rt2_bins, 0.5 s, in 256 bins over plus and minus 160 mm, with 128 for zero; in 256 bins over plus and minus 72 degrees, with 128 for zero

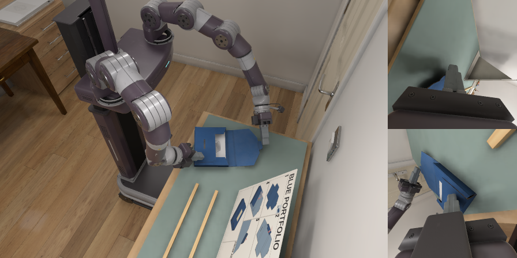R 395 -181 54, 51 61 -61, -40 -47 -79, 0. L 625 -11 48, 37 -70 -61, 28 -54 79, 0. Base. Camera 624 -752 1012, -25 57 -79, 93 38 -2

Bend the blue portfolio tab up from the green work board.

0 128 128 128 128 128 128 255 124 126 130 128 128 128 255 128 128 128
